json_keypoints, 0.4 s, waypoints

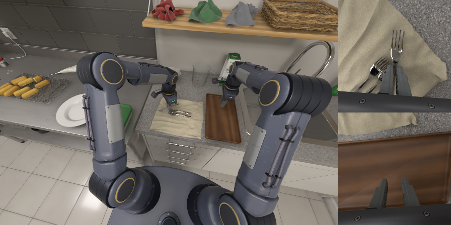R 571 -200 84, 0 0 -100, 100 0 0, 25. L 512 111 48, 0 0 -100, 80 60 0, 5. Base. Head 11 54. Camera 46 14 634, 58 12 -81, 20 -98 0
{"right": {"points": [571.5, -199.5, 204.1, 548.8, -200.0, 84.2, 593.3, -199.8, 84.1]}, "left": {"points": [512.4, 110.2, 167.6, 522.4, 118.0, 47.6, 502.4, 103.2, 47.6]}, "base": [0.0, 0.0, 0.000], "head": [0.199, 0.937]}

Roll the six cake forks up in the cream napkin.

{"left": {"points": [498.7, 60.5, 168.7, 509.3, 64.0, 48.7, 487.7, 56.5, 48.7]}, "base": [0.0, 0.2, 0.000]}
